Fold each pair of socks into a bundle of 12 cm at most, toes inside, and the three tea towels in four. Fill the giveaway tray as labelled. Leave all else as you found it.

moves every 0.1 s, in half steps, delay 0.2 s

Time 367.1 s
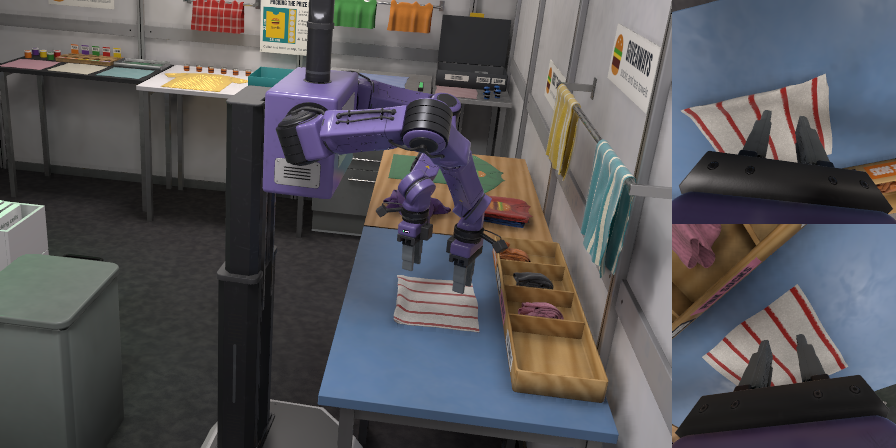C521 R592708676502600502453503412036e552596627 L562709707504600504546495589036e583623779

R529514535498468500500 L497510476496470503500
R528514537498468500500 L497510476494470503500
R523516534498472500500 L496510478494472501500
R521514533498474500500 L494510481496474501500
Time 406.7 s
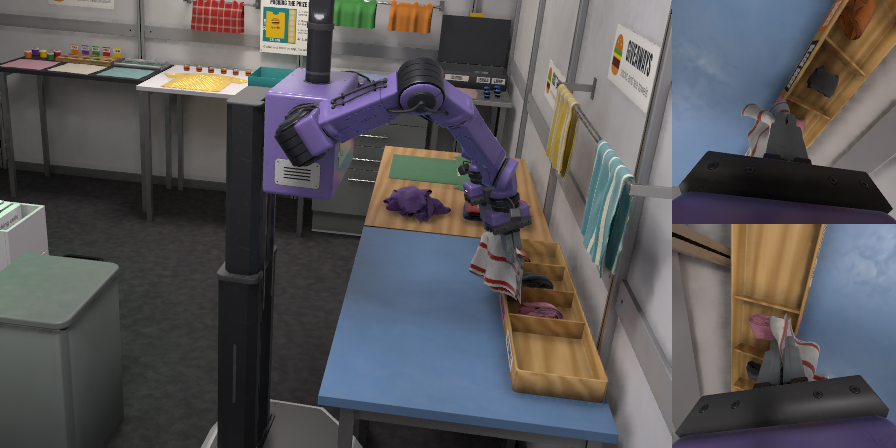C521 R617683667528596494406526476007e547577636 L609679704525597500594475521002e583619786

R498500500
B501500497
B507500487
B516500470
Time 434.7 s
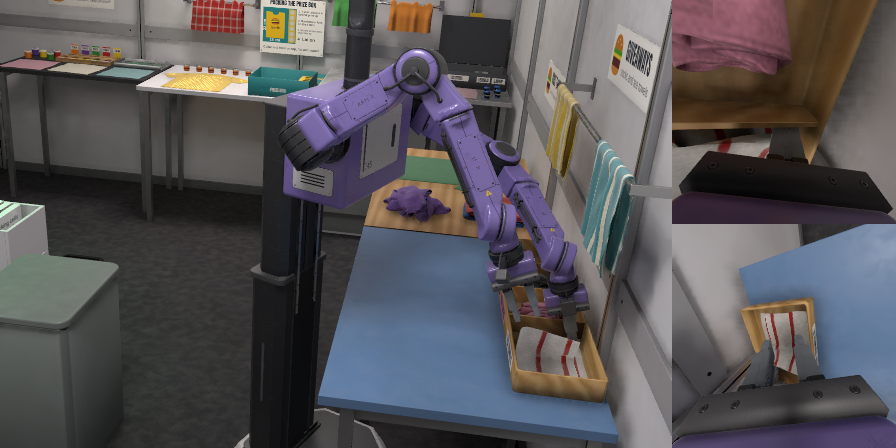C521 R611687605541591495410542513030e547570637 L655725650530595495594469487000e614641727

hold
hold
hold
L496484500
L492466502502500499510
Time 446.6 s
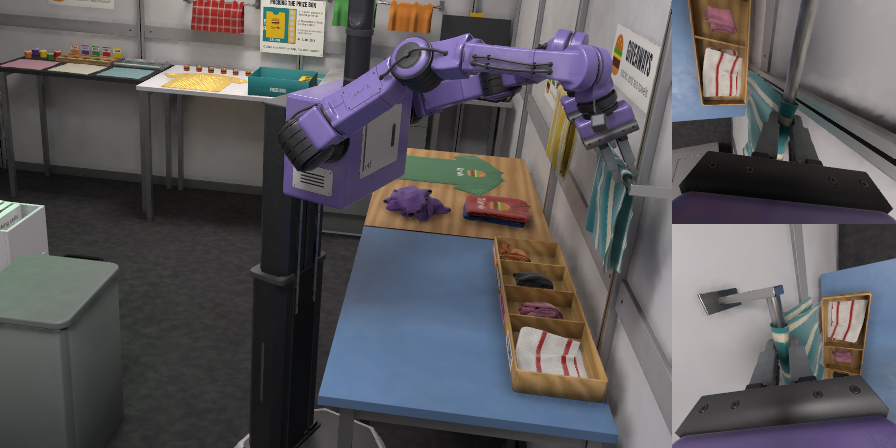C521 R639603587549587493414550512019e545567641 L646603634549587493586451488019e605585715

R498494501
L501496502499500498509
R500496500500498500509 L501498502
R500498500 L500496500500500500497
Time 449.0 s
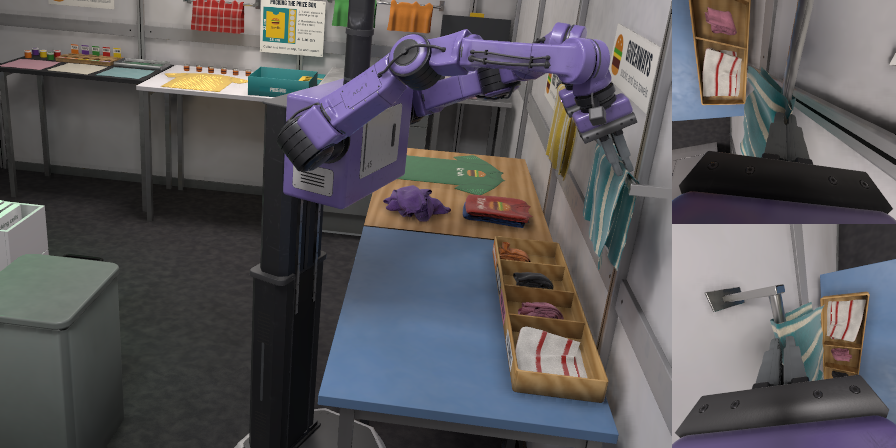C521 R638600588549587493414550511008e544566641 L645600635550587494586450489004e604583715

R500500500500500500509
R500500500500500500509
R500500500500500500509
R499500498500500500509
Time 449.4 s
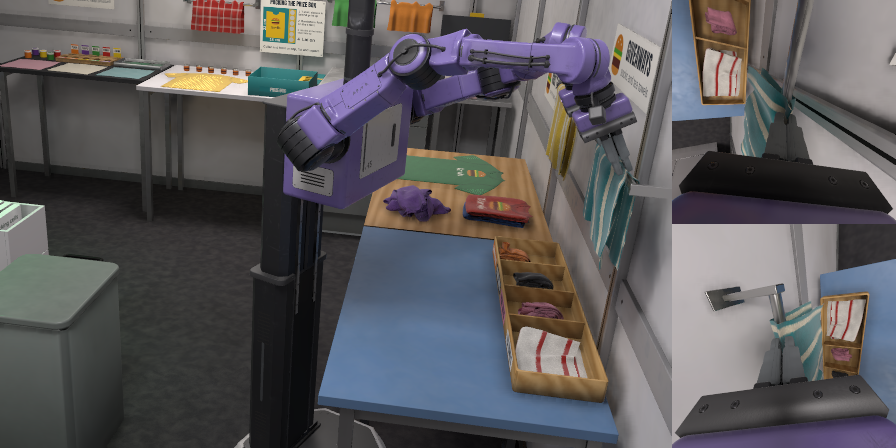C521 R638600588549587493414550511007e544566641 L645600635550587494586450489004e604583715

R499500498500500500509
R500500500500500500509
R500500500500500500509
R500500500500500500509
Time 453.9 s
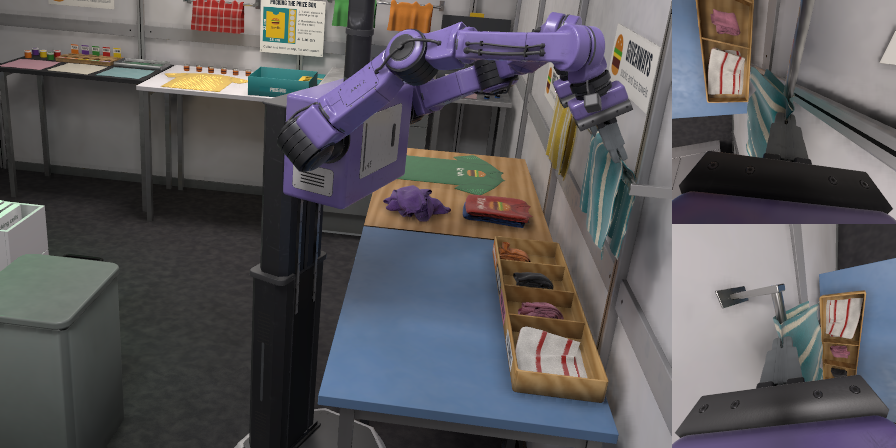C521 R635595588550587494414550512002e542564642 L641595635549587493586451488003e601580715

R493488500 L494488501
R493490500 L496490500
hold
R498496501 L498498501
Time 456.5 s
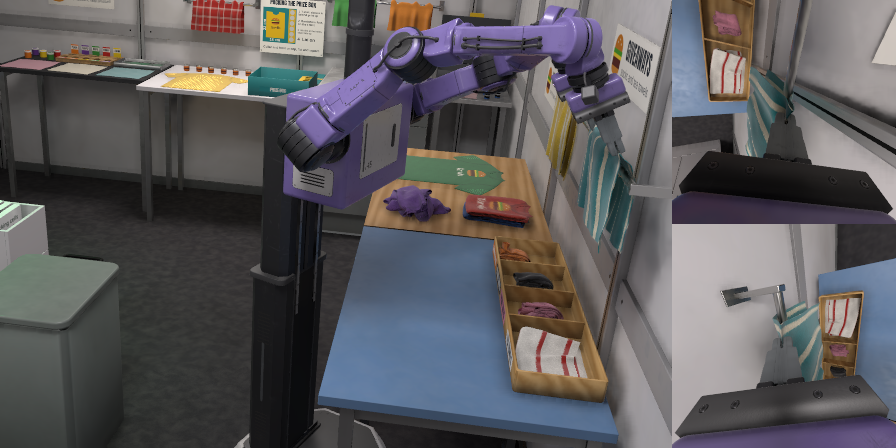C521 R633591588550586493415550512002e541562643 L639592635549587493586451488003e600579714

R480466502498500497500 L484464508500500496500
R480466502 L483464506500500496500
R480470502e480484502 L481468507
R482474501501500497500 L483472506
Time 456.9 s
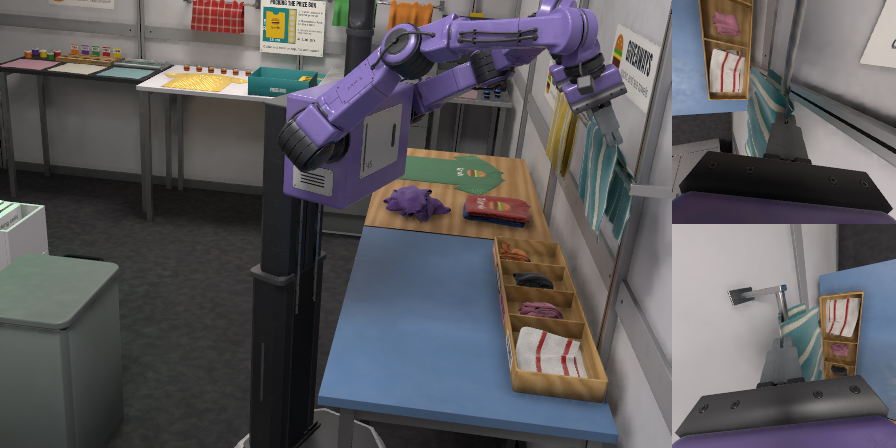C521 R631587588551586493415552512002e540561643 L638587636550586493585449488003e598577714

R486480499 L486480504499500498500
R488486500 L490486503
L495492503
hold
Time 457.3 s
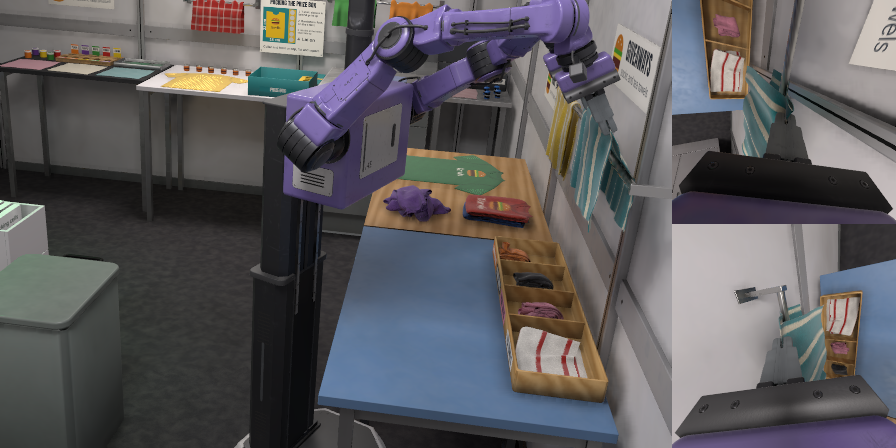C521 R627582588553585492416553512002e536558644 L634582637552585493584448489003e596574715

hold
R500498500
hold
hold
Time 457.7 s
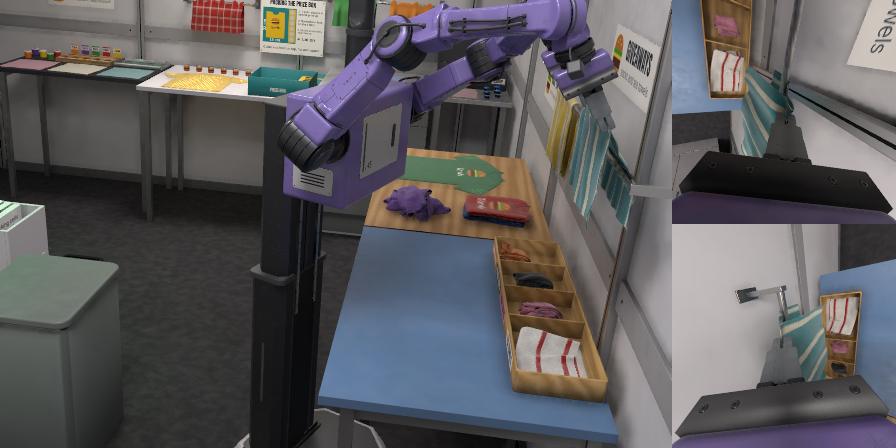C521 R627581588553585493416553512002e536558644 L634581637552585493584447489003e596574715

B497500500
B486500500
B471500501
R489494505499500498500 B457500504
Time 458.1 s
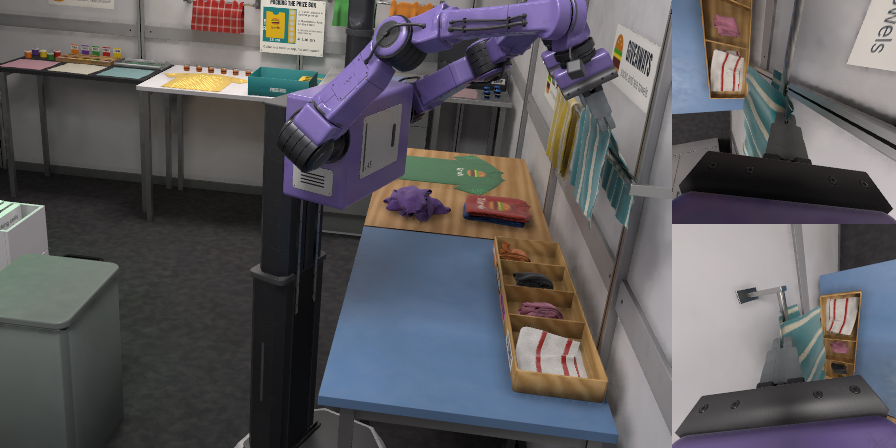C521 R626581588552585492416553513002e534558645 L633581637552585492584448488003e594574715

B451499506
B452499506
B462499504
B479499502
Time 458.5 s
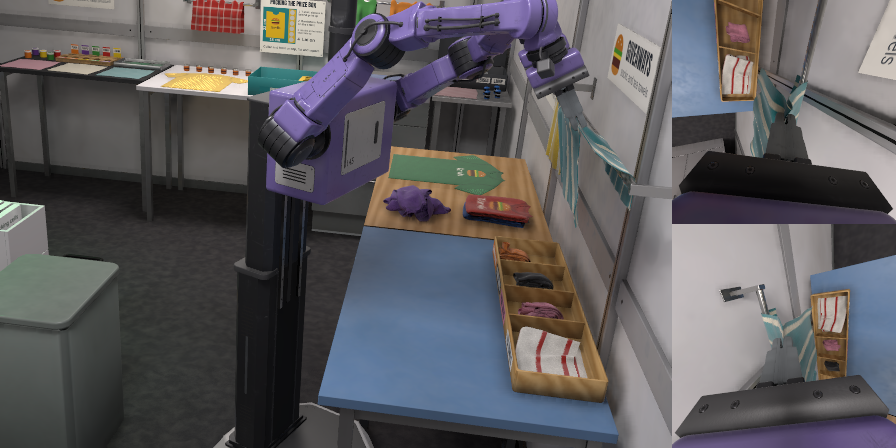C521 R610581597553585492416553513002e518558655 L617581646552585492584447488003e578574725

hold
hold
hold
hold
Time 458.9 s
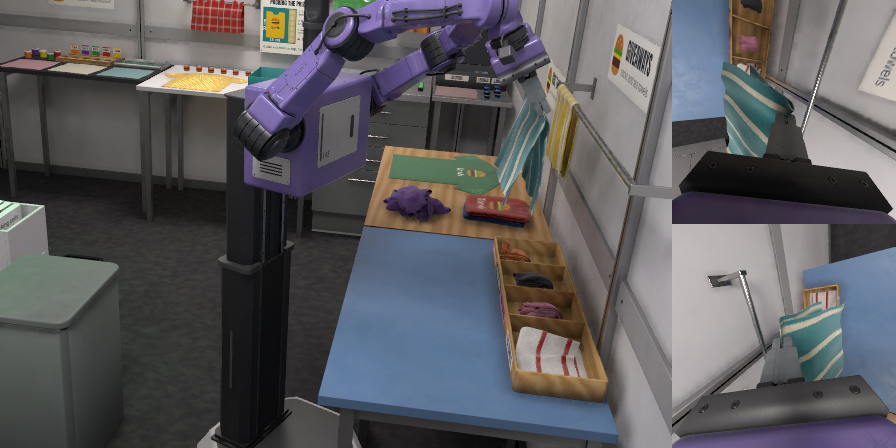C521 R603580604553584492417554512002e513558658 L609580652553585492584447489003e573574729

hold
hold
hold
hold
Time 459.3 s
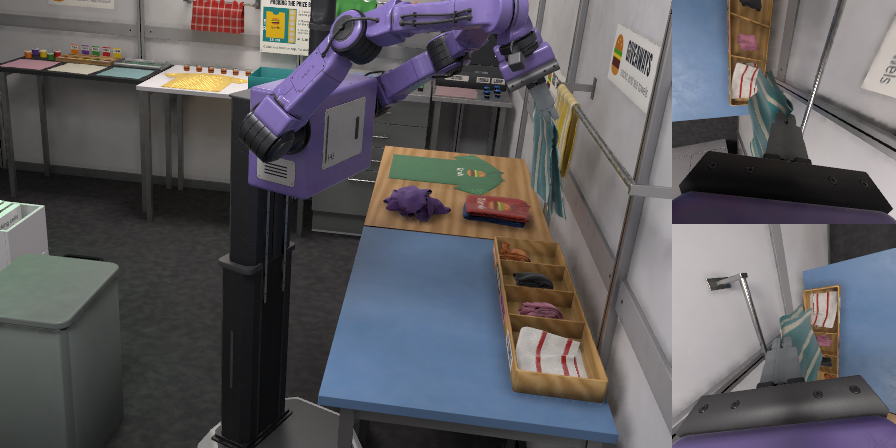C521 R604581602553585492416553512002e514558658 L611581651552585493584448489003e573574728

L507504496
hold
hold
B500500500
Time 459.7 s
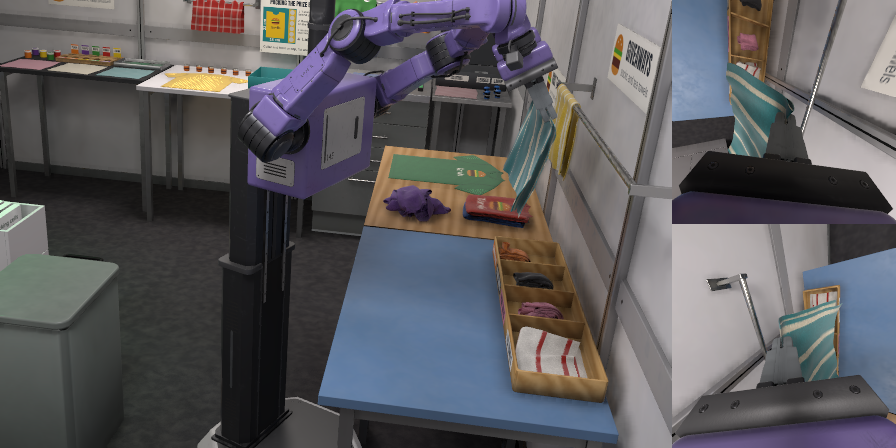C521 R605582601552585492416553512002e513558658 L612581650552585493584448488003e573574728

hold
hold
hold
hold
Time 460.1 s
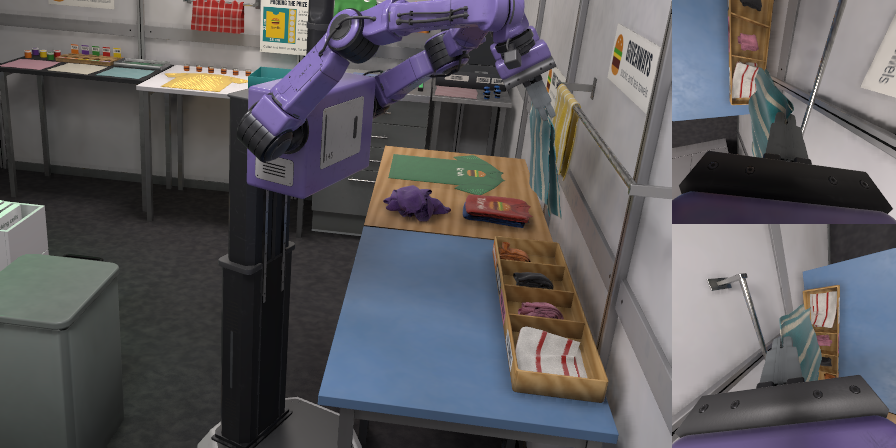C521 R604581602553585492416553512002e513558658 L611581651552585492584447489003e573574728

hold
hold
hold
hold
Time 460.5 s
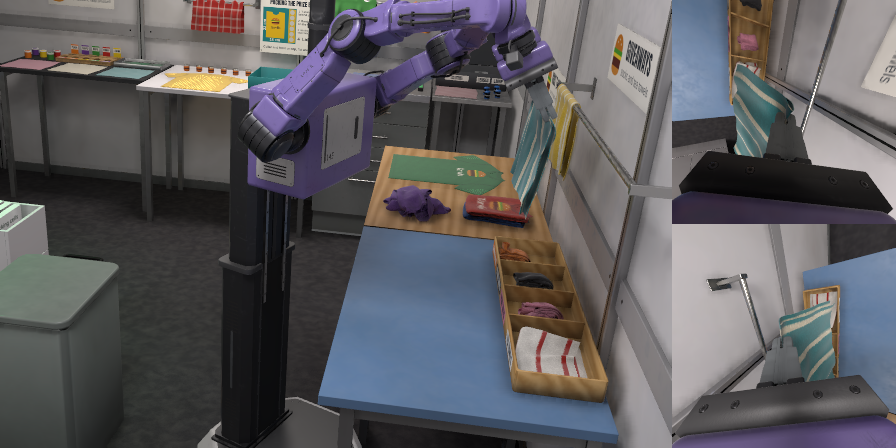C521 R604581602553585492416553512002e513558658 L611581650552585493584448488003e573574728

hold
hold
hold
hold
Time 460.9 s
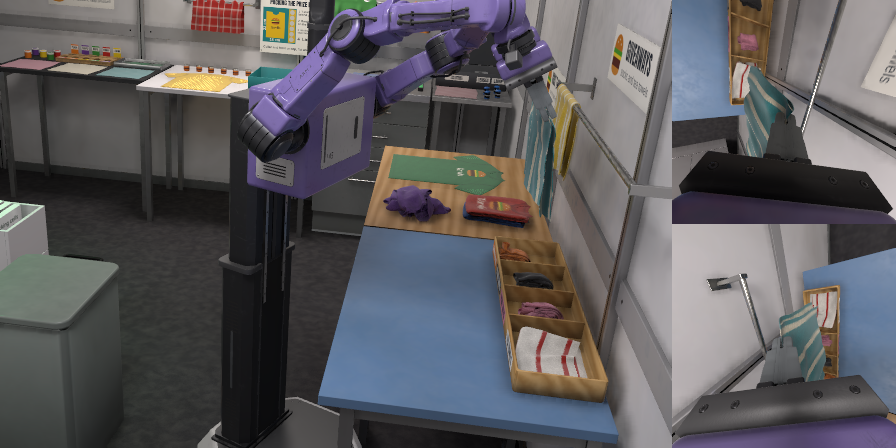C521 R604581602553585492416553512002e513558658 L611581650552585492584448488003e573574728

hold
hold
hold
hold
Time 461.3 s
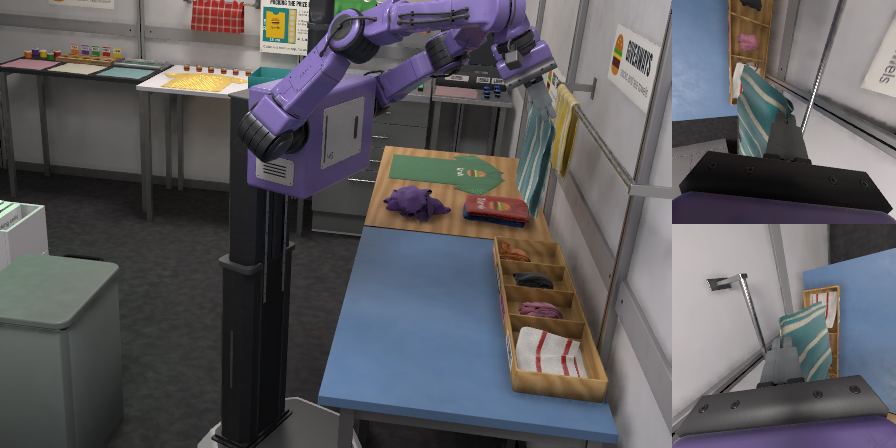C521 R604581602553585492416553512002e513558658 L611581651552585492584447488003e573574728

hold
hold
hold
hold
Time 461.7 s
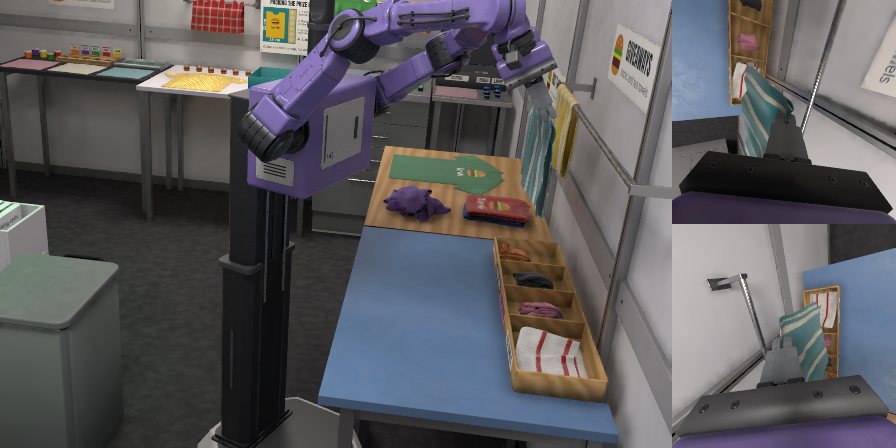C521 R604581602553585492416553512002e513558658 L611581650552585492584447488003e573574728

hold
hold
hold
hold
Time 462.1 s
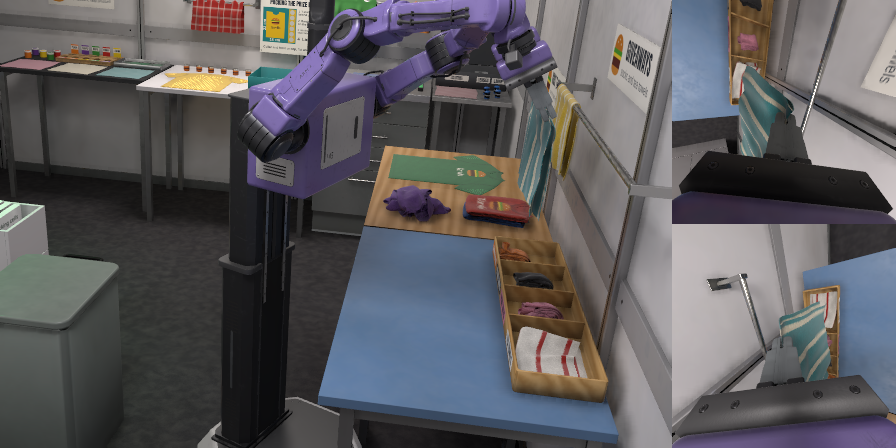C521 R604581602553585492416553512002e513558658 L611581650552585492584447488003e573574728

hold
hold
hold
hold
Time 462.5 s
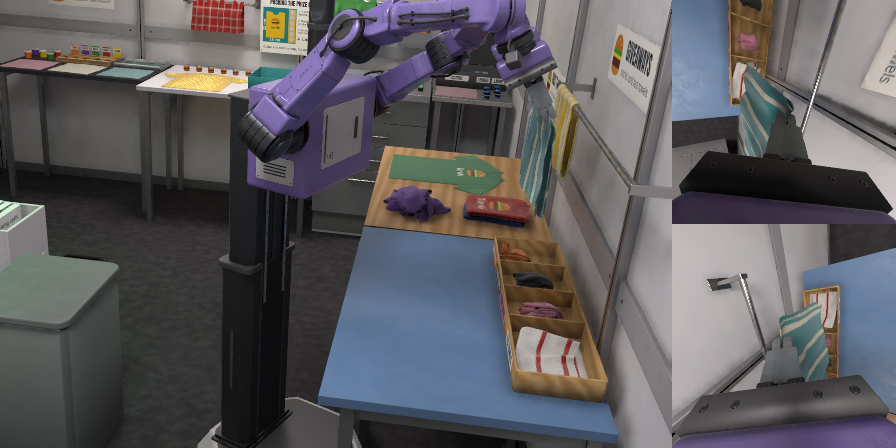C521 R604581602553585492416553512002e513558658 L611581650552585492584447488003e573574728

hold
hold
hold
hold
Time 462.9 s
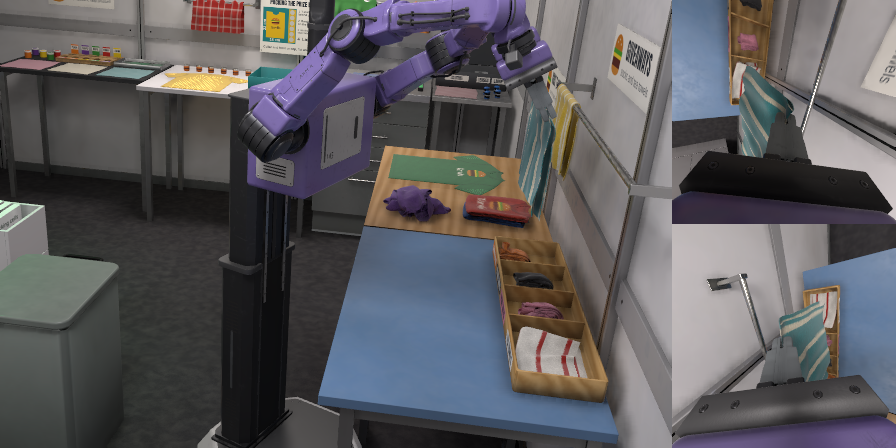C521 R604581602553585492416553512002e513558658 L611581650552585492584447488003e573574728

hold
hold
hold
hold
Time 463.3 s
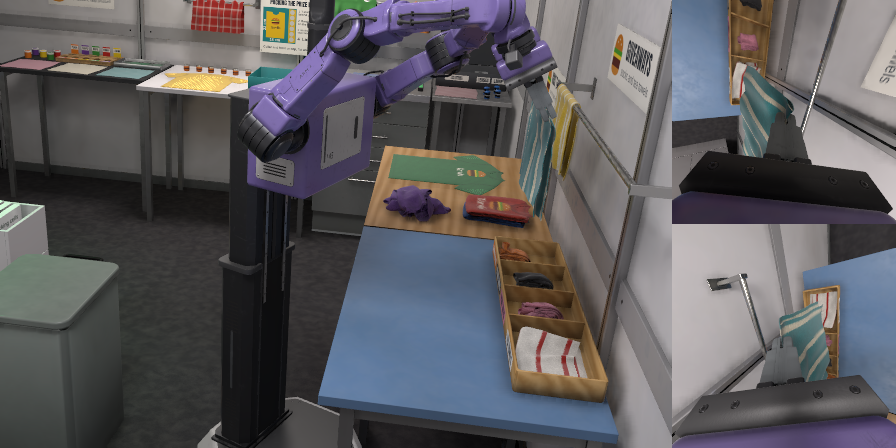C521 R604581602553585492416553512002e513558658 L611581650552585492584447488003e573574728

R500514500 L500514500
R500530500499500503500 L500528500501500502500
R503554501500500504500 L503550501500500504500
R503568501501500506500e503502505 L503564501501500506500
R502580499502500508500e500500500 L504574500500500507500
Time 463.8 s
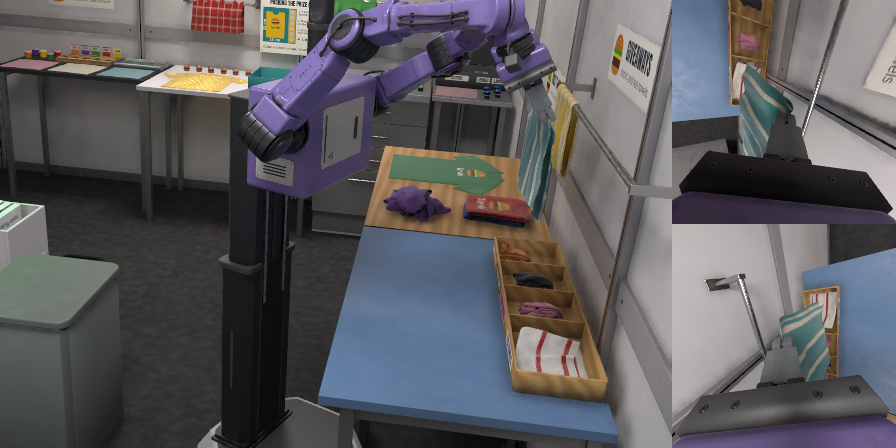C521 R604584602552585492416553512002e514558659 L611584650552585493584448488003e576575730

R502580499501500509500e501500497 L502574499502500508500
R499580498500500507500e502502496 L500574500502500508500
R498580501500500507500e506506499 L497574499501500506500
R497582502501500506500e507506496 L498574501500500507500
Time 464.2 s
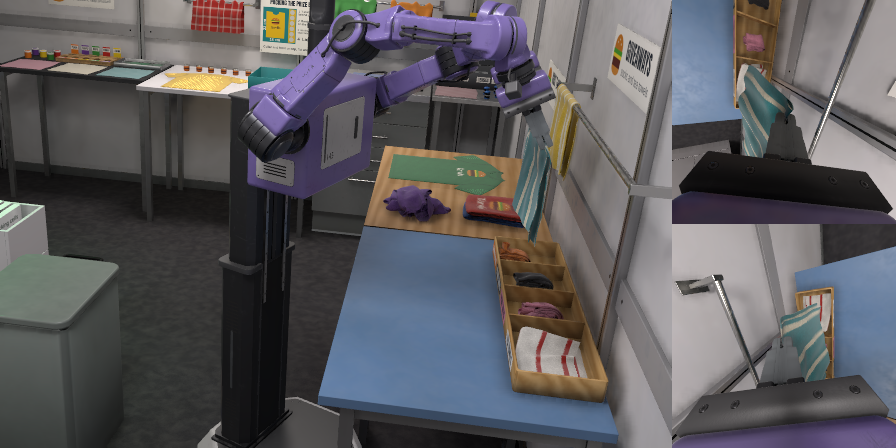C521 R605598601548587493413549512002e514558659 L612597650548587493586451488003e582579733

R499580503502500508500e509508495 L498574501500500507500
R498582501502500508500e513510494 L499576503500500507500e527538509
R498582501501502509500e514512496 L500576500501500506500e525540506
R496580500500508507500e511510498 L497576499501504506500e523542507
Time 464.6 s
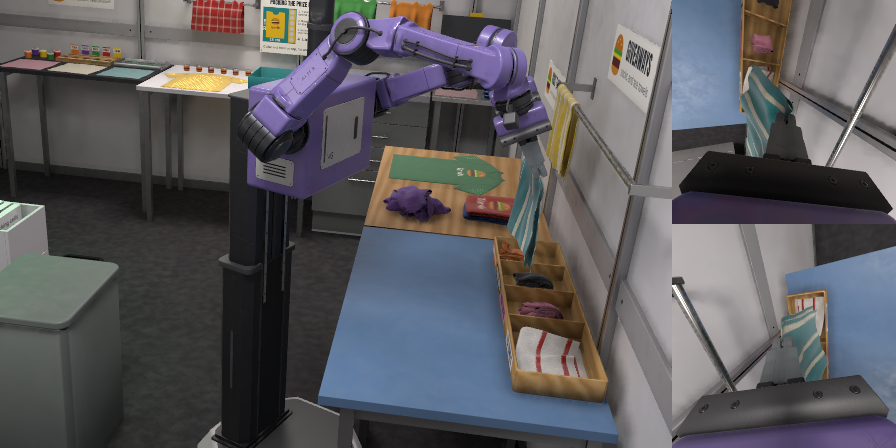C521 R604611602545589494412545513002e515559658 L611609650545589493588454488003e586584734

R490580503501512506500e505506497 L498574501501508506500e522540510
R484578505500516504500e502502499 L495574503501514506500e524542516
R480576510502516503500e500500500 L495572503501516506500e524542516
R475574513500516504500e501500506 L494572506503516505500e522544517
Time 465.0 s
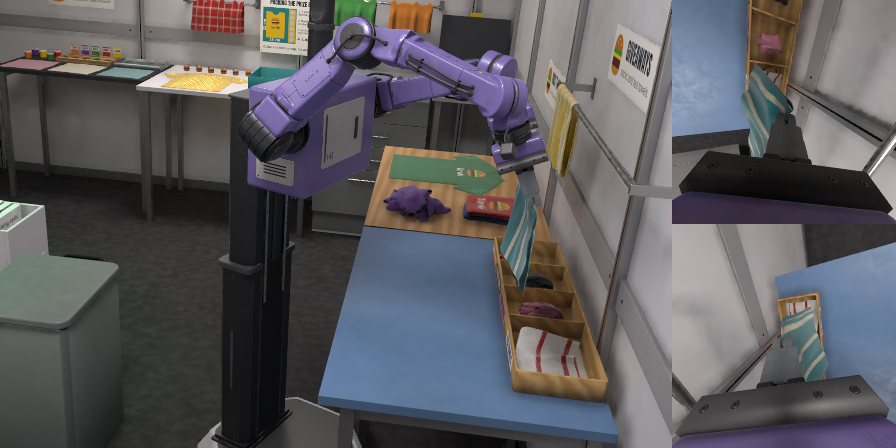C521 R604626602540591493410541516002e517561658 L611622650542591493589458486003e590591736

R472574515501516506500e500498507 L492574507503516505500e520544518
R465572516501516506500e499498505 L491574508503516505500e521544520
R464570517503516505500e498496504 L489574509501516506500e520544521
R460568519502516503500e496496505 L488572512501516506500e519544524
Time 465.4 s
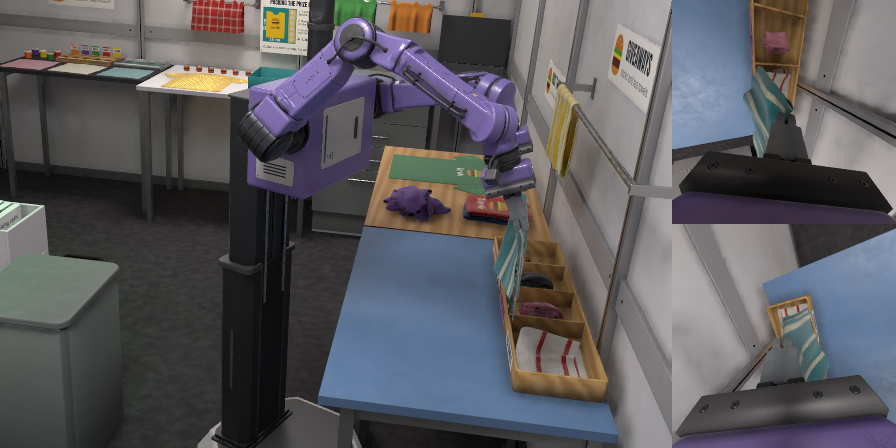C521 R599641604537592489412538527002e517561658 L610637651538592490589461475003e595601740

R457566521500516504500e497498507 L487572513500516504500e516544523
R456564524500514504500e497498507 L486572515502516503500e515544524
R454562525501514506500e497496502 L486572515502516503500e512544523
R453562526503514505500 L486570515501516506500e512542523
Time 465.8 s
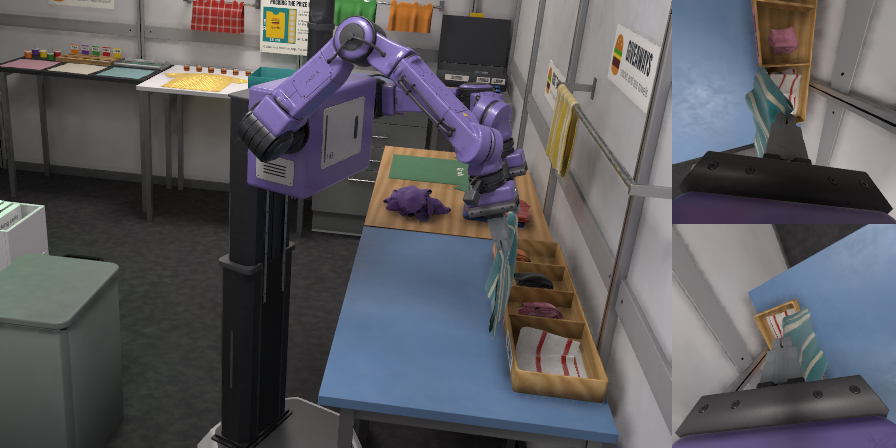C521 R592654607533593487414536536002e516560659 L608650653534593487587464466003e598609744

R452560525502514503500e498498501 L486570515501516506500e509542523
R453554524502514503500e499500503 L486564515501516506500e508538521
R459546520502512503500 L486558515502514503500e505534516
R468536517502510503500 L488544512501510502500
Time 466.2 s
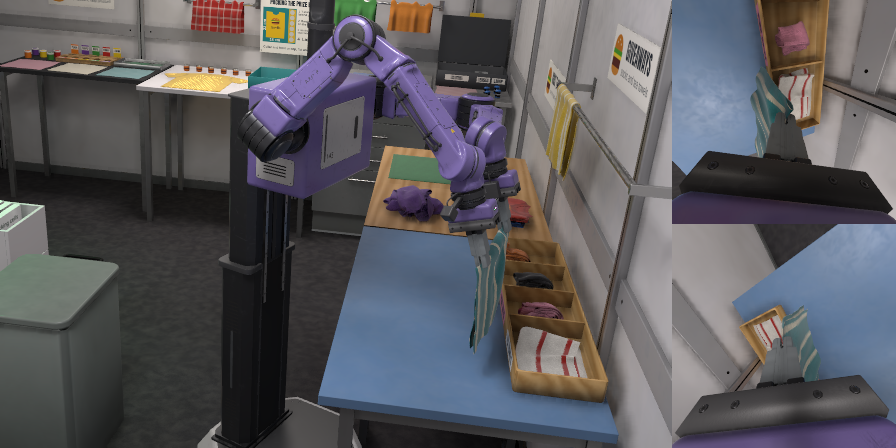C521 R584665612530594485416533543002e516560659 L606663656529594485584467457003e600616748

R475526513 L491532508501508502500
R485514507499504503500 L496518505
hold
R498502501
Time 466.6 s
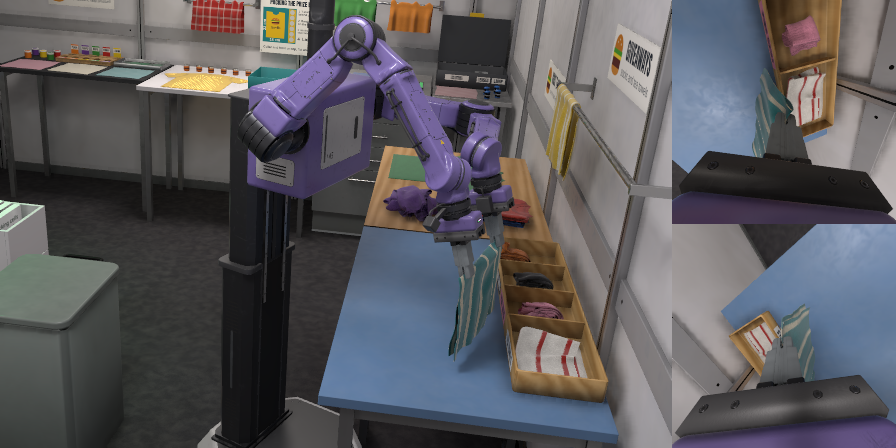C521 R578671614527595484418531548002e516560660 L604671658527595484582469452003e600620750

R500500500500500500500
hold
hold
hold
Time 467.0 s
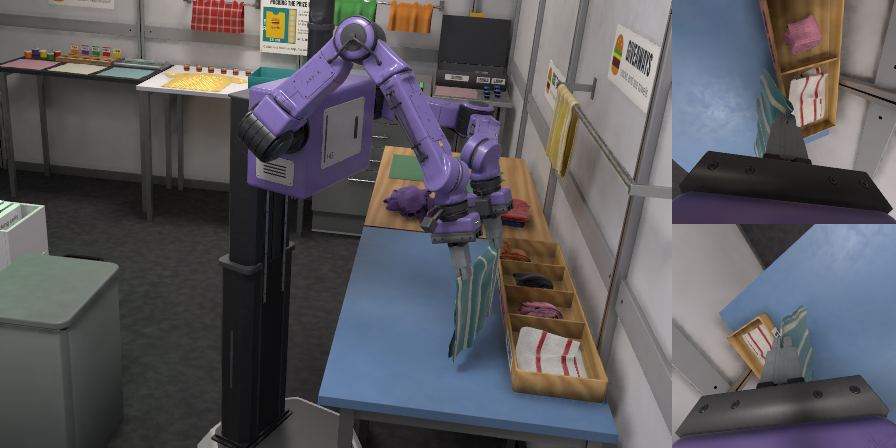C521 R578671615527595484418531548002e516560660 L604672658527595484582469452003e600620750

hold
hold
hold
hold
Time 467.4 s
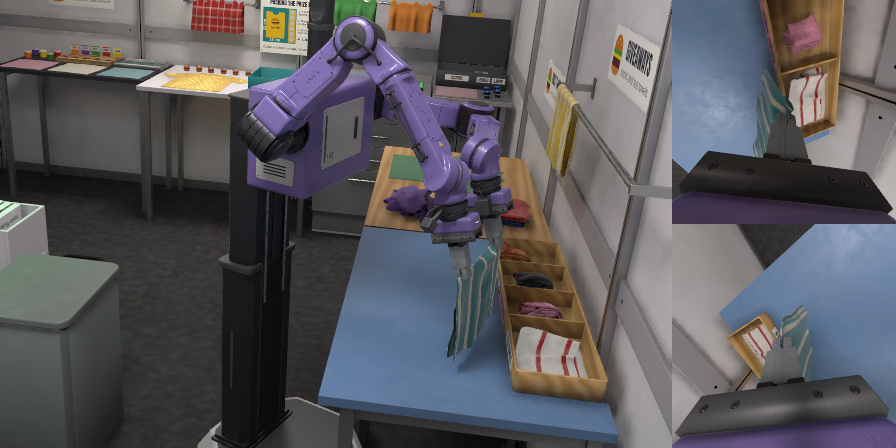C521 R578671615527595484418531548002e516560660 L604672658527595484582469452003e600620750

hold
hold
hold
R498502501
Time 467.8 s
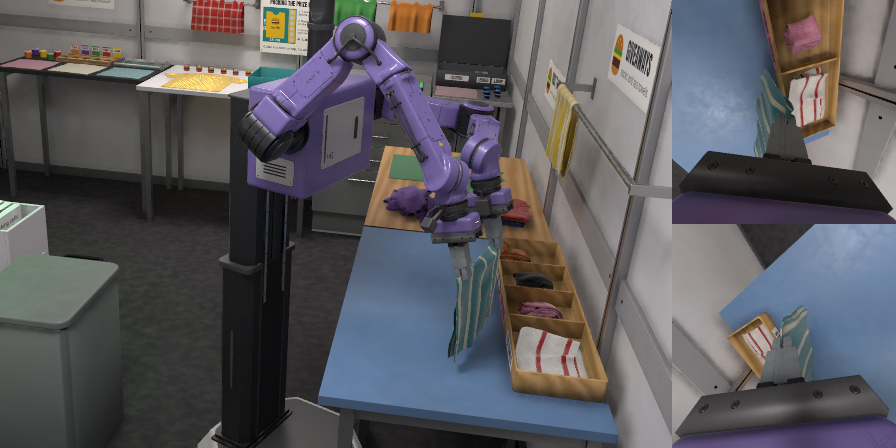C521 R578671615527595484418531548002e516560660 L604672658527595484582469452003e600620750

R498510501 L498510501
R497522502 L495522503
R491536505499500498500 L490538506
R486546508500500496500 L485546509498500497500e500526507
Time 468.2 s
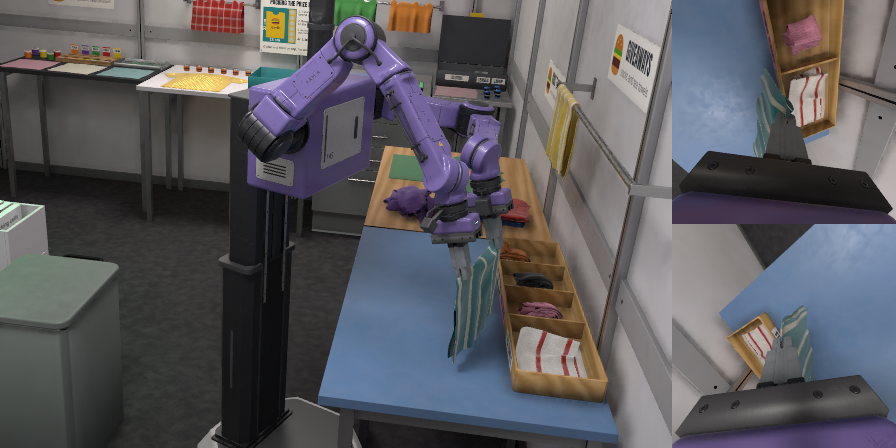C521 R578672615527595484418531548002e517561660 L603672658527595484582469452003e600620750

R478548513498500492500 L478548513496500493500e500528512
R471544518494500490500 L471542518495500491500e501526518
R464540522493500488500 L464538522494500490500e501520518
R462538523494500490500 L463538524494500490500e501520518
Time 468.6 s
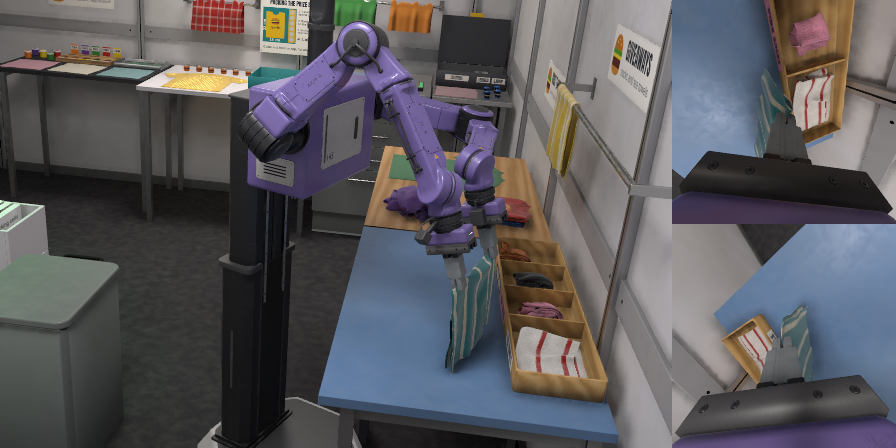C521 R575680616530594483419534548002e517562655 L600680660529594483581466452003e600625752

R462538523494500490500e482504439 L462538523494500490500
R464538522494500490500 L464540522494500490500
R463540520492502491500 L466540521494500490500
R465540519494502490500 L466540521495500489500
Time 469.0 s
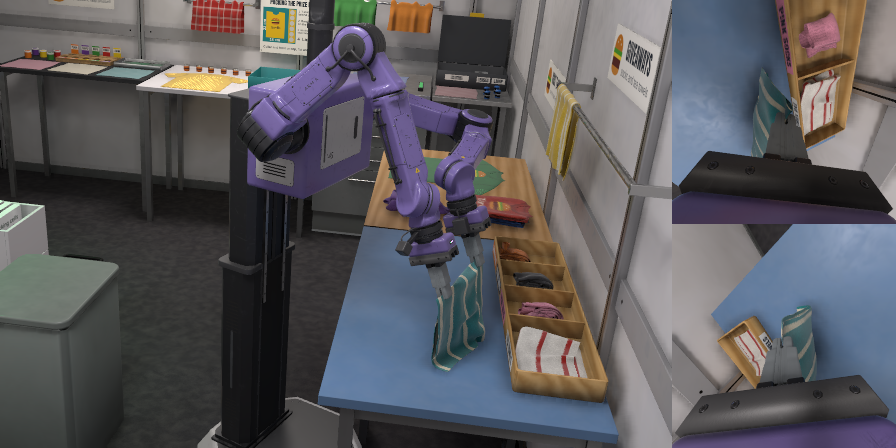C521 R569686620535591480421540547002e515562648 L595686663534592479579460454003e600627754

R466540521494500490500 L466540521495500489500
R466540521493500488500 L464540522494500490500e494524501
R466540521493500488500 L466540521494500490500e493530504
R467540522493500488500 L464540522494500490500
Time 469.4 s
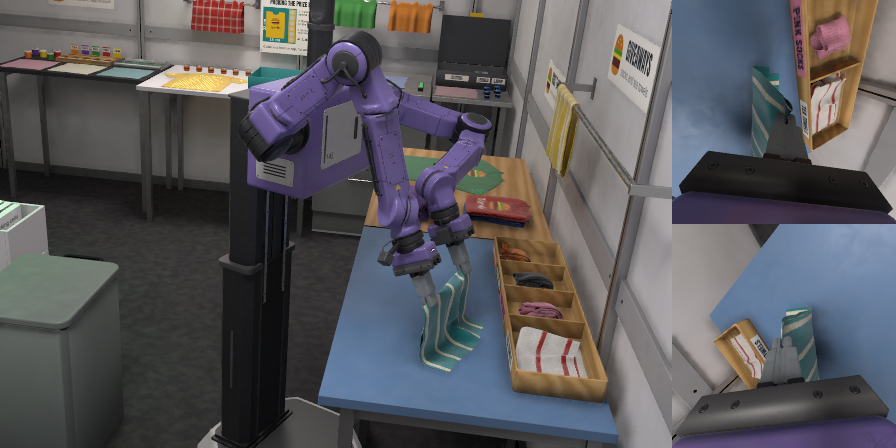C521 R562695624541588476425548545002e513568631 L588694667541588476576452455003e600632755

R466540521494500490500 L464540522493500488500
R464540522494500490500 L465538523493500488500
R464540522493500488500 L465540523493500488500
R464538522493500488500e518564472 L466538521493500488500e486534497
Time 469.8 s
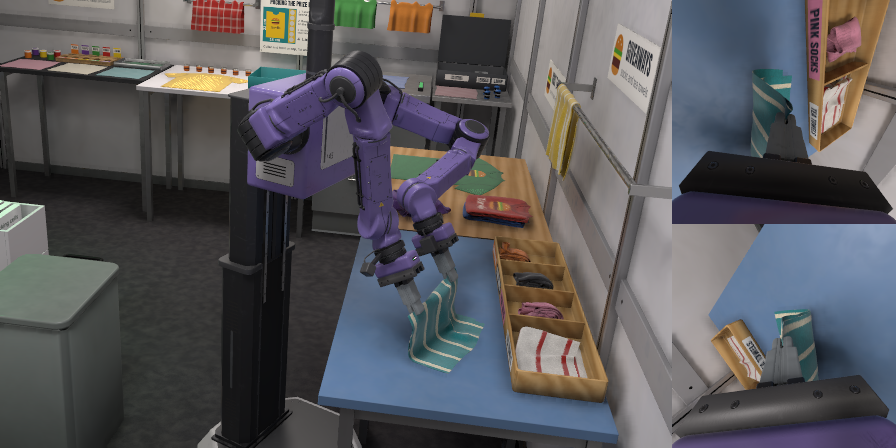C521 R556702628547584472428555543002e514577622 L581702671547584472572445458003e598637755

R464538522493500488500e522568478 L464538522493500488500
R464538522493500488500e522570482 L464538522493500488500
R464538522493500488500e529570494 L464538522493500488500
R464538522493500488500e525576494 L462538523493500488500
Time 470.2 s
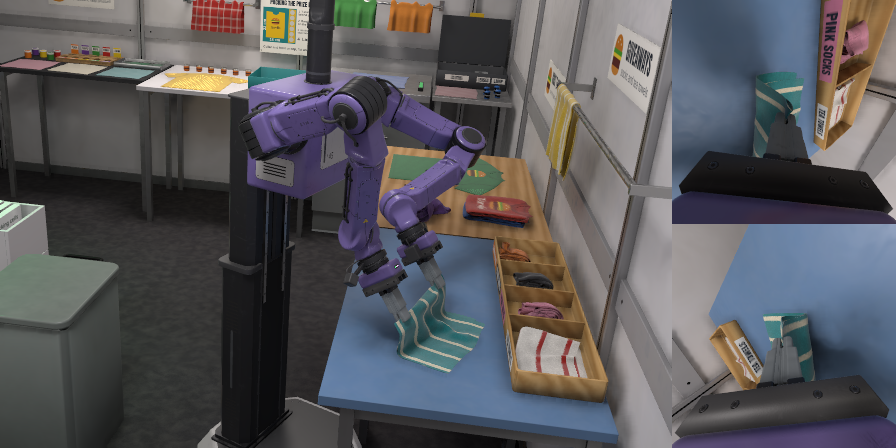C521 R550709631553579469432561540002e517589617 L575709675553579469568438460003e596643755

R462536523493500488500e520582495 L462536523493500488500
R462536523493500488500 L463536525493500488500
R462534523493500488500 L462536523493500488500
R462534523493500488500 L461534524493500488500
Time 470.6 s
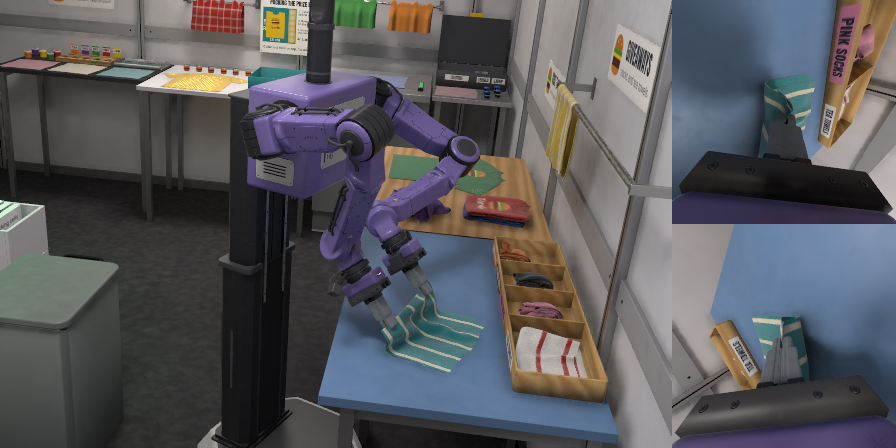C521 R544715635558574466436567538002e520599617 L569714678558574465564432463003e593648754

R462530523493500488500 L464530522494500490500
R467526520494500490500 L469526519494500490500
R474520516495500491500 L476522515
R481516511496500493500 L481516511497500495500
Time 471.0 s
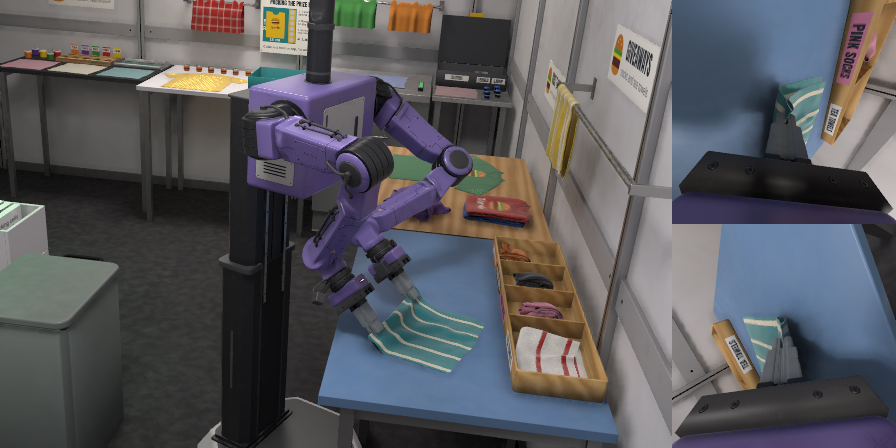C521 R536721639564567462442574534002e520618614 L562721683564567462558426466003e588656752

hold
hold
R498500501
hold
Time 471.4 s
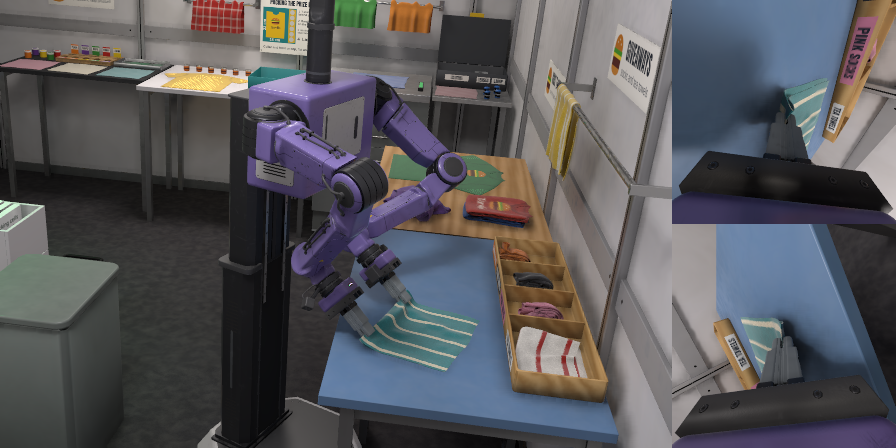C521 R533724641566564461445577533002e519624614 L559724684566565461556424467003e586658752

hold
R500500500
R500500500500500500514 L499500503499500498513
R500498500
L499498503
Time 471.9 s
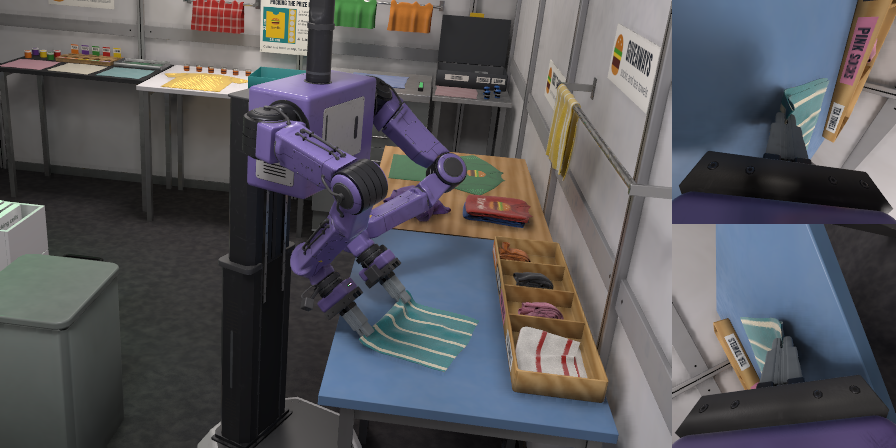C521 R533724641566564461445577533008e519624614 L559724684566564461556423468016e586658752

R498496501 L499498503502500499500
R497496502 L497496502
R491496505 L491498505
R486496508 L485496507
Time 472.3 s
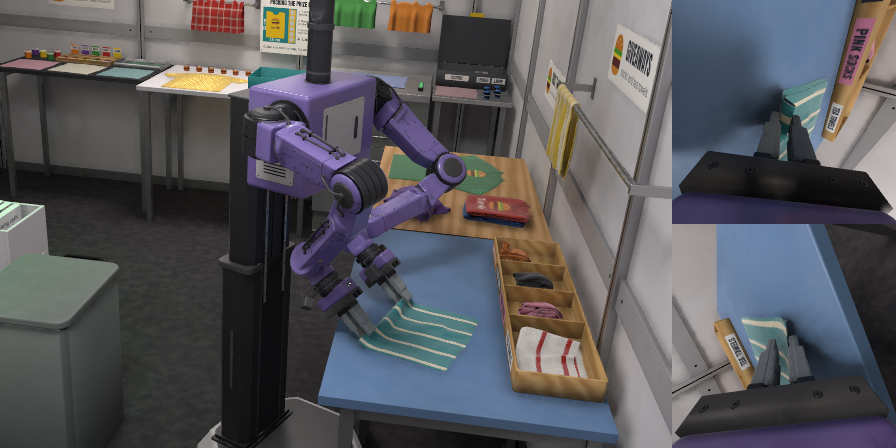C521 R533723641566564461445577533016e519624614 L559723685566564461555423467016e586659752

R479496512 L479496512e490516511
R476492515 L474492516e489520513
R471488518 L473488517e488520514
R474484516501500502518 L474484516500500500514
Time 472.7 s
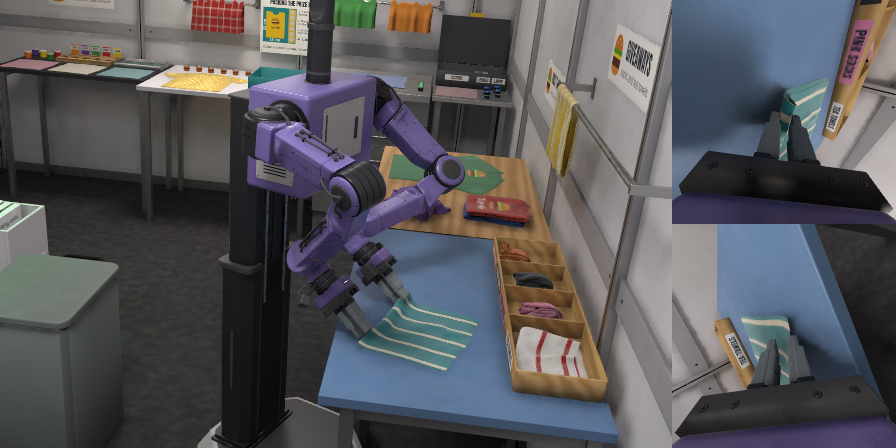C521 R530723643566564461445577533016e518626613 L555723687566564461555423467016e584661754

R485478509502500503500 L484480512503500505500
R500472500504500507519 L492478507506500510517
R515464491506500510500 L504472502510500517500
R526460484507500515500 L510468501512500521500
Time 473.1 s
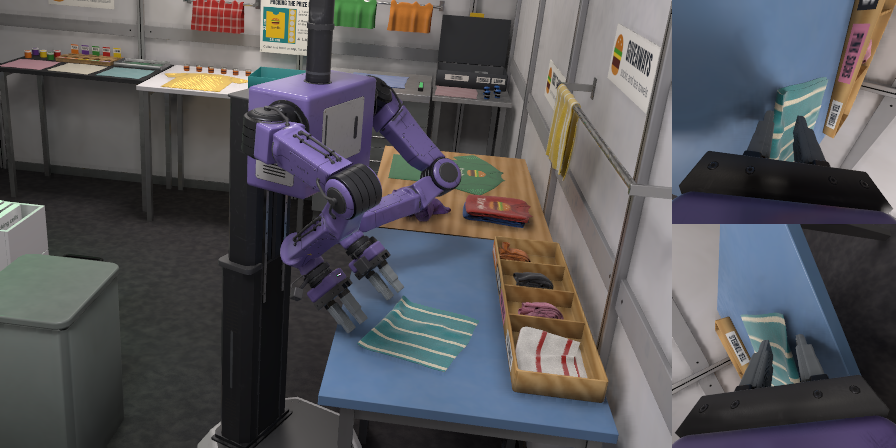C521 R527719645565566462443575534044e517624612 L552719689564567462557425466038e584662756

R534462482507500515500 L515464498513500522500
R534470482506500510500 L518468499512500521500
R530480484504500507500 L519474496509500515500
R522490487503500505500 L519482496506500510500
